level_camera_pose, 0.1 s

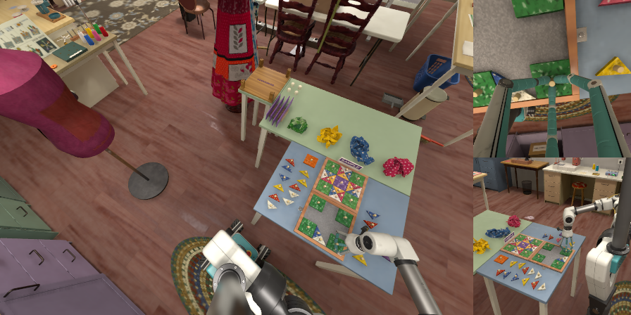R 509 1005 8, 0 100 0, 33 0 -95, 8, tips 0 -11 199, 9 5 199, -9 5 199. Base. Camera 1035, -1 89 46, 100 1 0
R627751252500600500533500405008t500500500i500500500m500500500 B500500500

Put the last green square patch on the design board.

R627751252500600500533500405000t500501500i498499500m502499500
